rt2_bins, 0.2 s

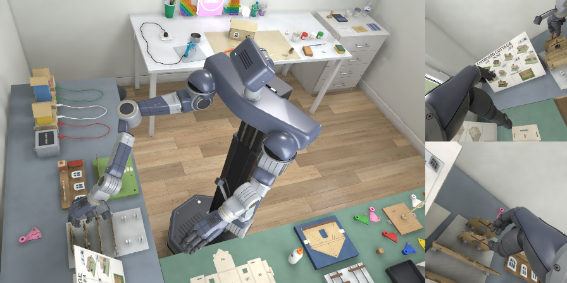R 682 -165 908, 2 -1 -100, 92 -39 2, 18, tips 15 30 125, 24 63 126, 7 63 125, -10 41 66, -21 39 60. L 450 222 1110, 18 -4 -98, -97 17 -18, 96, tips 15 12 123, 21 -106 124, 4 -106 125, -13 -107 122, -28 -104 102. Base. Camera 867 487 2147, -54 -40 -74, -72 68 17

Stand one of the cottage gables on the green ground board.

0 129 129 121 128 133 125 207 128 128 128 128 128 128 128 128 128 128 128 128 128 128 128 128 128 128 128 128 128 0 128 128 128 128 128 128 128 128 128 128 128 128 128 128 128 128 128 128
